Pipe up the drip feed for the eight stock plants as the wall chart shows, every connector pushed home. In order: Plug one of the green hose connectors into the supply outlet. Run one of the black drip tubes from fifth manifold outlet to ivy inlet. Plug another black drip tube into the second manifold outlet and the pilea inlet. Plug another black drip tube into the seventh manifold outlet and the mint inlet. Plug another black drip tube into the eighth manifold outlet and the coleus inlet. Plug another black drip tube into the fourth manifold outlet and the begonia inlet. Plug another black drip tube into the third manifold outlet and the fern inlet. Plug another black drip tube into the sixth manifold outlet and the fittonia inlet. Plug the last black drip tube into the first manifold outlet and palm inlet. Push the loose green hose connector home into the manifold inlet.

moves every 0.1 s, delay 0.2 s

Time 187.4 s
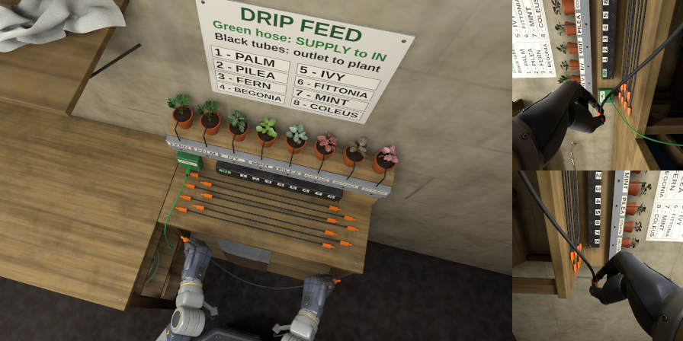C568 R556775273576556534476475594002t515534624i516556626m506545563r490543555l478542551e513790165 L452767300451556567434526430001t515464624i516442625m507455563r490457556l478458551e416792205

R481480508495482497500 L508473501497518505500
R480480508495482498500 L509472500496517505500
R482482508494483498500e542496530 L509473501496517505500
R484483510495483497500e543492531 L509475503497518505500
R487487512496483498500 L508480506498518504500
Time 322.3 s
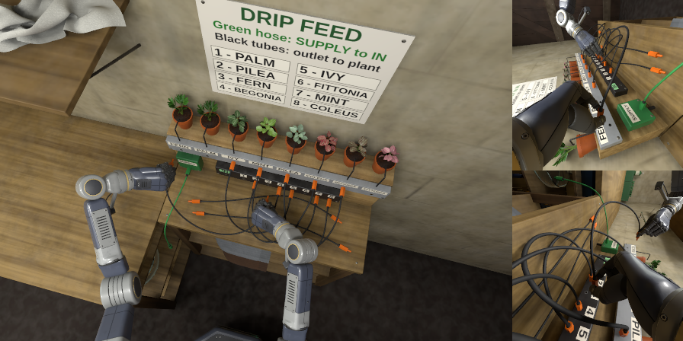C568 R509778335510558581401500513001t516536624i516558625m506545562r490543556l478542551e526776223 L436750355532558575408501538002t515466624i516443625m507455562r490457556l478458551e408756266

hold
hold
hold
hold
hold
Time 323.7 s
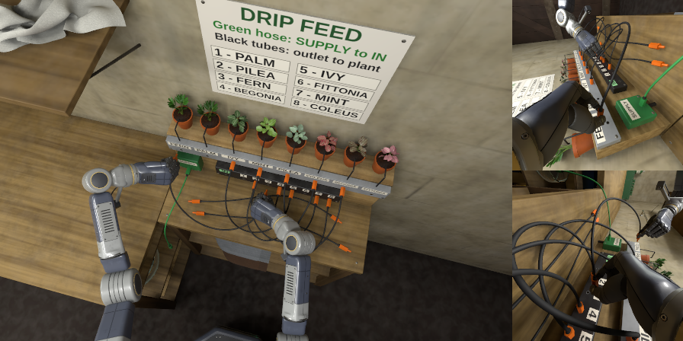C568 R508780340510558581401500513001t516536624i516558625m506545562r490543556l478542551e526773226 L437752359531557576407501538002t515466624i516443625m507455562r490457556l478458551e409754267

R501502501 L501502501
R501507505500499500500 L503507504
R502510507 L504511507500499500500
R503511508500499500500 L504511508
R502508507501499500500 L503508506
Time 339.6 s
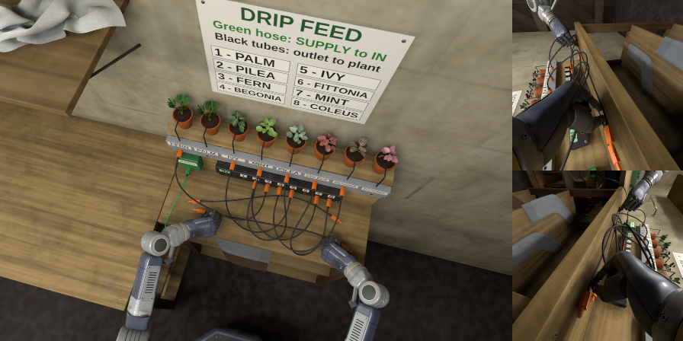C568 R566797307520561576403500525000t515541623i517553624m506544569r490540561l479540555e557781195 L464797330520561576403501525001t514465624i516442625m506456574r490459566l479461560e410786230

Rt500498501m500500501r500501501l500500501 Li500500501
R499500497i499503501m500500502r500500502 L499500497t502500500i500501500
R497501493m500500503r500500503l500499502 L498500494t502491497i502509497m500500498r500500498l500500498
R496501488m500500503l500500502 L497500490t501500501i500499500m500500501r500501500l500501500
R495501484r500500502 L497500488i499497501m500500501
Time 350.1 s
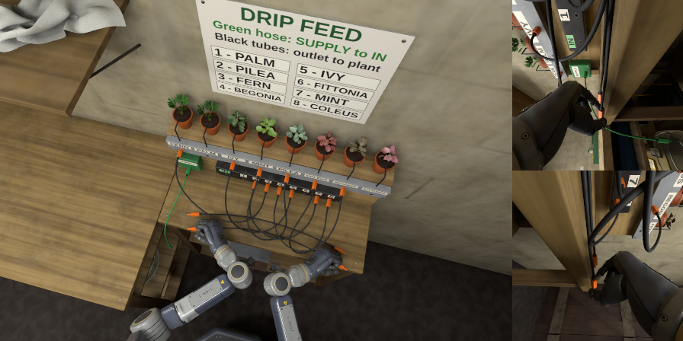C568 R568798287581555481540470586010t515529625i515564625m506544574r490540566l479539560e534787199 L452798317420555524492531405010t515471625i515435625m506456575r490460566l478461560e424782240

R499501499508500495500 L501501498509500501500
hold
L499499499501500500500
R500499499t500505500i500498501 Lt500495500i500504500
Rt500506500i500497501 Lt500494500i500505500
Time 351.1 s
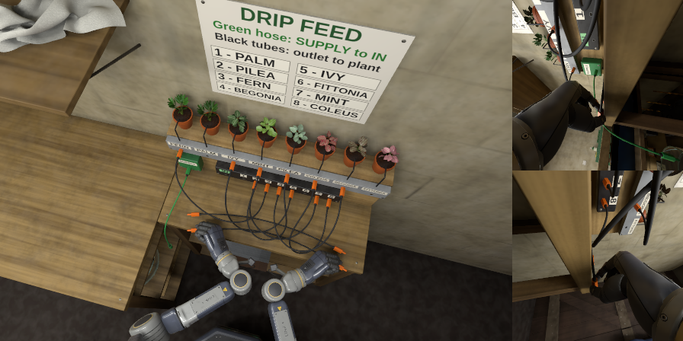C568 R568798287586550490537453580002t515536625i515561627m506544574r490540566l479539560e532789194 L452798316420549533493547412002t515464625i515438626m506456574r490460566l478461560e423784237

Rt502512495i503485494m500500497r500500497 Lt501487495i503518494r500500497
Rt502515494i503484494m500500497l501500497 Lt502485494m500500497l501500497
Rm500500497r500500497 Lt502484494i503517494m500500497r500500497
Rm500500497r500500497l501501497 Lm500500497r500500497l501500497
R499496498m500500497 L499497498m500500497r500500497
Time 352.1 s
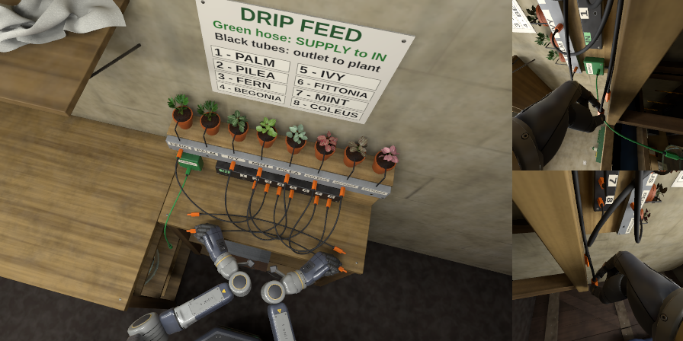C568 R567796285586550490537453581000t515536624i516559625m507544567r490540559l479540554e532789193 L452795315420549533493547412000t515463624i517441626m506456566r491460559l479461553e422784237

R498493492 L498493492
Lm500499498r500499499l500499499
Rm500501499r500501499l500501499 L499499500
hold
R500499499 Lt503485495r500499499l500499499
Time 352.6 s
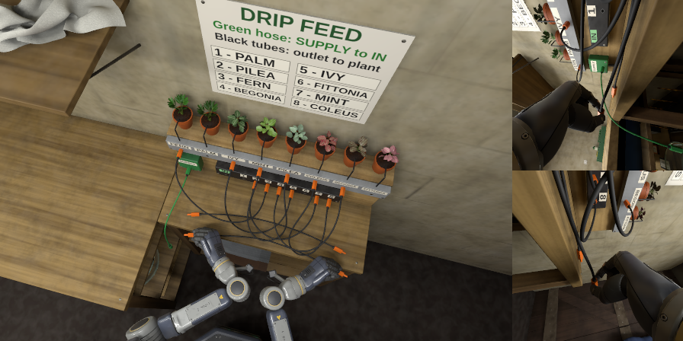C568 R566792281586550490537453581000t515536624i516559625m507544563r490541557l478541552e531790189 L451792311420549533493547412000t515463624i517441626m506455563r490459557l479459552e421785235

Rr500501499
hold
hold
hold
hold
hold
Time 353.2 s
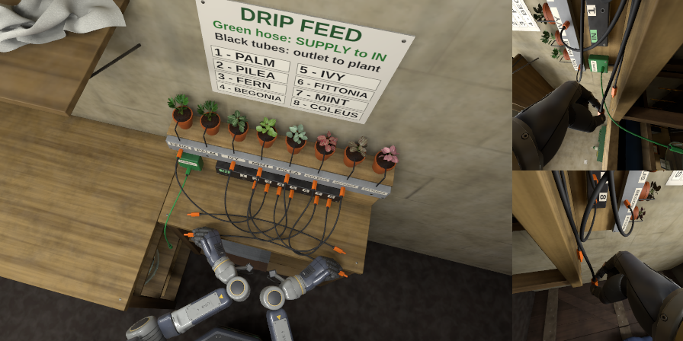C568 R566792281586550490537453581001t515536624i516559625m507545563r490543556l478542551e531790189 L451792311420549533493547412000t516463624i517441626m506455562r490458556l478458551e421785235

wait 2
R498491495498494501500t503515495 L504494493496506501500t503484494i501517493r500499500
R497483490495487501500 L508488487492513502500
R497479486495484501500 L509485484492516503500t504483494i502518493
R498479487495483501500 L509486484492516503500
R498479488495484501500 L510487485492516503500
R498480488495484502500 L510487486492516503500
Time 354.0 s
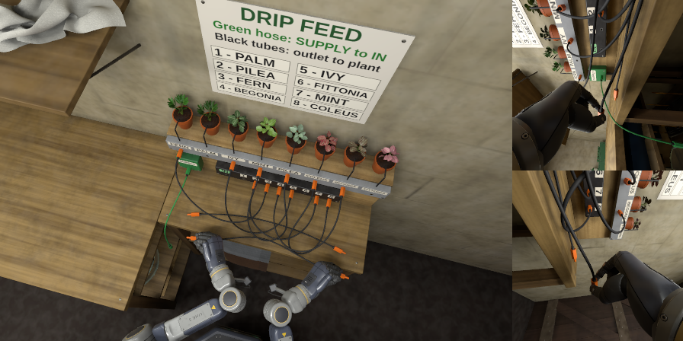C568 R565784277586551505518461590001t516536624i516559625m507545563r490543556l478542551e526792177 L455786306426551544472536411001t517464624i516442625m506455562r490457556l478458551e417788227

R498480488495484502500 L509487486491516503500
R498479488495484501500 L509486486491516503500
R499479489495484501500 L511486486492516503500t501482494i503517494
R500479490494484500500 L513486486492516503500e498499504
R503478492494484500500 L521486487493515504500e501495519
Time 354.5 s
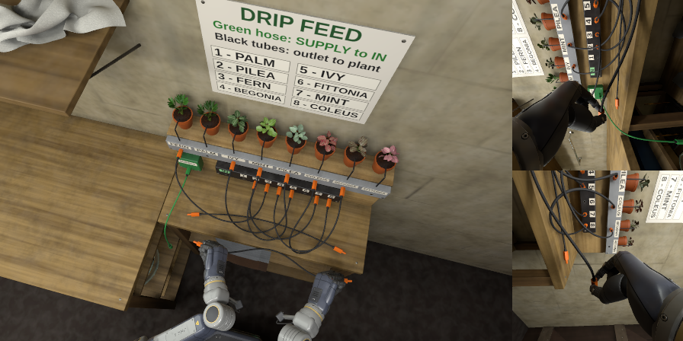C568 R564773272579555525491470595001t516536624i516559625m507545563r490543556l478542551e519791169 L461779299439556556443519420001t517464624i516442625m506455562r490457556l478458551e415789220

R505477495495484499500 L529485489494515506500e506490532
R507476498495484498500 L537484489494515507500
R509476499495484498500 L543484490494515507500
R510475500495484498500 L546484490495516507500
R510475500495484498500e542493530 L546483490495516507500
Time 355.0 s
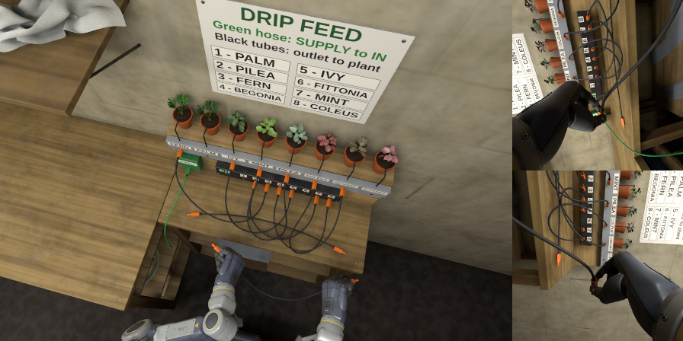C568 R567761270572556541465479591001t516536624i516559625m507545563r490543556l478542551e523791175 L477772293449557565423504436000t517464625i516441626m506455562r490457556l478458551e418785233

R509475500495484498500 L545483490495515507500
R509475500495484498500 L544484491496515507500
R510476502496484498500 L543486492496516507500
R510479504496484498500 L541488495496517506500
R509485509497483498500 L537494500497517505500
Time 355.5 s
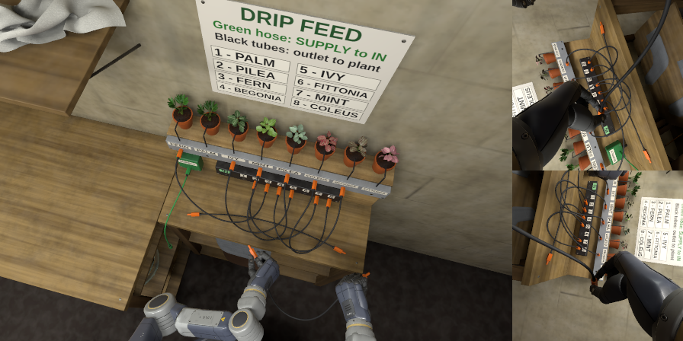C568 R572748271560558556438489578001t516536624i516559625m507545563r490543556l478542551e545787191 L503764289462557573408487462000t517464625i516441626m506455562r490457556l478458551e435773250

R509491514499482498500 L533499505499517504500t500483494i503518493
R509495517499482498500 L531503508500518503500
R509496518499482498500 L530505510500518503500
R510496519500483498500 L529506511500518503500
R510497519500483498500 L529506511500519503500
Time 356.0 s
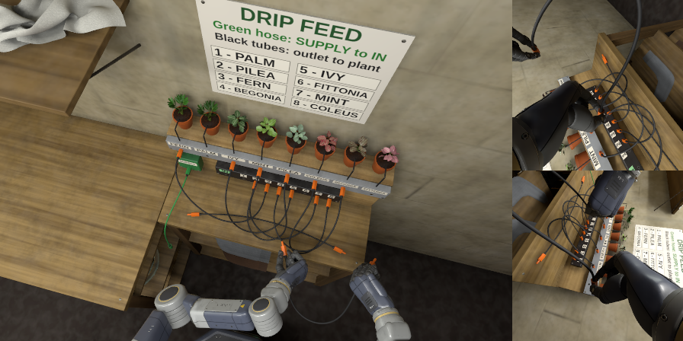C568 R577742279541558570415496553001t516536624i516559625m507545563r490543556l478542551e560777199 L524762291481557580403476494000t516464625i516441626m506455562r490457556l478458551e444765256

R509497519500483498500 L528506512500518502500
R509497520500484498500 L525506514500516502500
R507501523500487498500 L518508518500513502500
R506504526500491498500 L511510524500510501500
R505508529500496499500 L502513531
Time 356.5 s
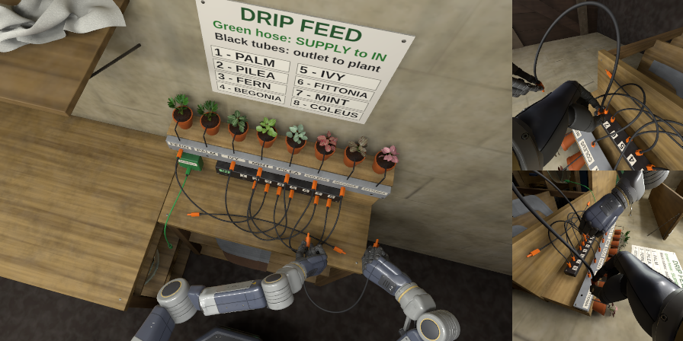C568 R583742292517557580402499521001t516536624i516559625m507545563r490543556l478542551e571765207 L542766300505557582409470527000t516464625i516441626m506455562r490457556l478458551e447758260

R503511532 L495514535
R503512532 L492514535
R503511531 L492513534
R502510528t503516494i502484494 L494512531
R502509524 L495510527t501482493
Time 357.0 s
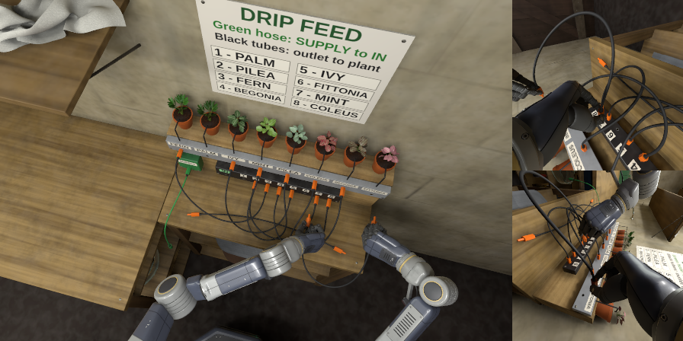C568 R585747309514558580402500518001t516536624i516559625m507545563r490543556l478542551e571760214 L541773316509557582410469531000t515464625i516441626m506455562r490457556l478458551e445757261

R502507520 L495508522
R501505516 L495507518
R500502508 L496503510
L498500502
L499499499500501500500
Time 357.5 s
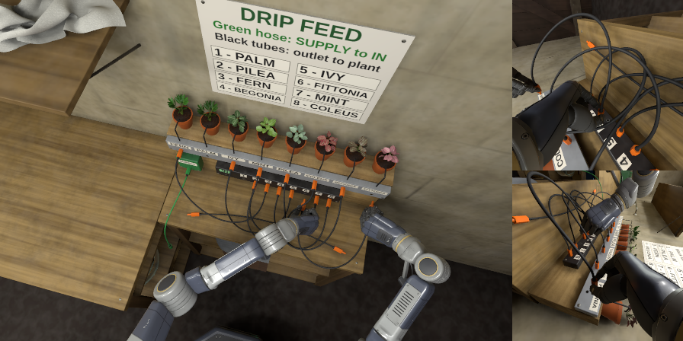C568 R586752321515557581402500518001t516536624i516559625m507545563r490543556l478542551e570755220 L539779330509557582410470531000t515463624i516441626m506455562r490457556l478458551e445755263

hold
hold
R499499500
hold
L498499499
hold
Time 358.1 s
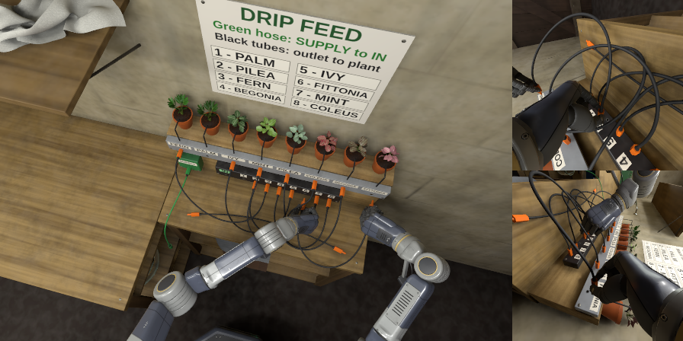C568 R587752321515557581402500518001t516536624i516559625m507545563r490543556l478542551e570754220 L539779330509557582410470531000t515463624i516441626m506455562r490457556l478458551e445754263

hold
hold
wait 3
R500504502500499500500 L499505503
R501509506 L500510507
R501511508500499500500 L501512509
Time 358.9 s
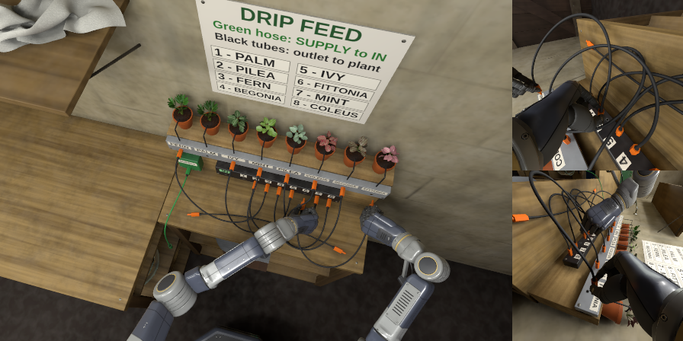C568 R587752321515557581402500518001t516536624i516559625m507545563r490543556l478542551e570754220 L539779330509557582410470531000t515463624i516441626m506455562r490457556l478458551e445754263

R500510508500499500500 L501511508
R500506506 L500507506500501500500
R500501504 L500502504
hold
hold
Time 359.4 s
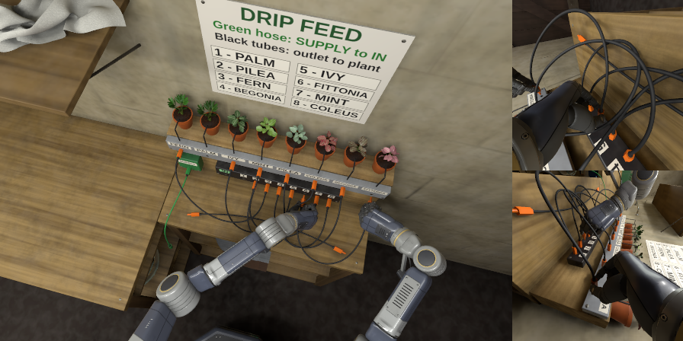C568 R588757325513557581401500516001t516536624i516559625m507545563r490543556l478542551e570752222 L540785335509557582410469532000t515463624i516441626m506455562r490457556l478458551e448753263

hold
hold
hold
R498499499
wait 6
R498498499
hold
R499499500 L499499500
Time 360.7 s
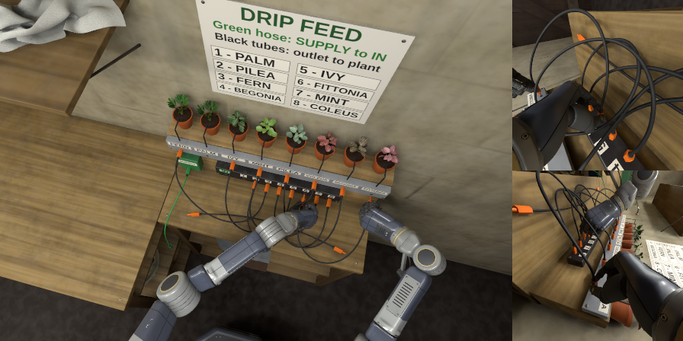C568 R588757325513557581401500516001t516536624i516559625m507545563r490543556l478542551e569752223 L540785335510557582410469532000t515463624i516441626m506455562r490457556l478458551e448753263

R499499502 L499499501
R499498503t502516494 L499499502
R500498502 L499499502
R500499502 L500499502
R499499502 L500498502
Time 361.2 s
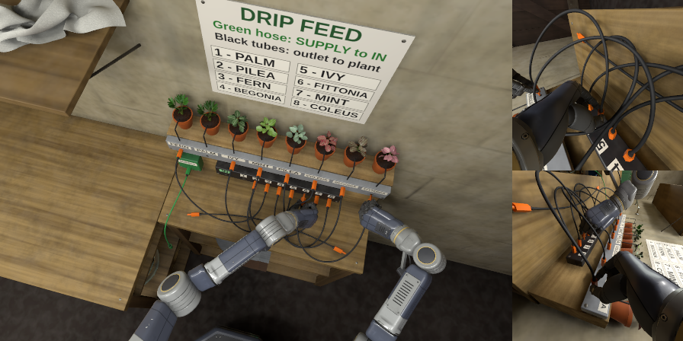C568 R588757327513557581401500516001t516536624i516559625m507545563r490543556l478542551e569751224 L540785336510557582410469532000t515463624i516441626m506455562r490457556l478458551e448752263

R499498502 L500498502
R499498502 L500498502
R500498503 L500498503
R500498503 L499498504
R500498503 L499498505
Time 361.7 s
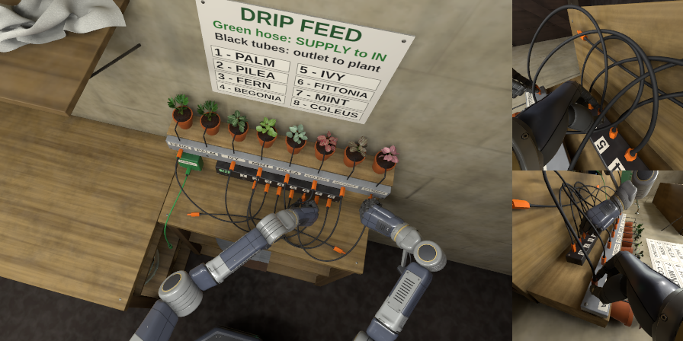C568 R588757328513558581401500516001t516536624i516559625m507545563r490543556l478542551e570749225 L541784337510557582410469532000t515463624i516441626m506455562r490457556l478458551e450751263

R500499504
L499499503
hold
Rt501515495 L498499502
hold
